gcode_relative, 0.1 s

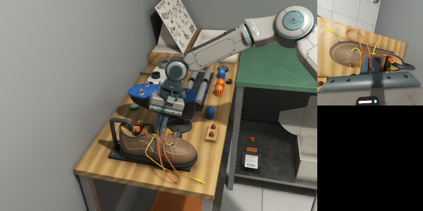R 677 78 146, 18 31 -93, 78 53 32, 7. Camera 184 746 786, 49 -68 -55, -83 -55 -6

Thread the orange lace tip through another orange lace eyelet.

G91 G1 X0.4 Y-3.0 Z-2.1 A-1.1 B-0.8 C-1.5 S0.0
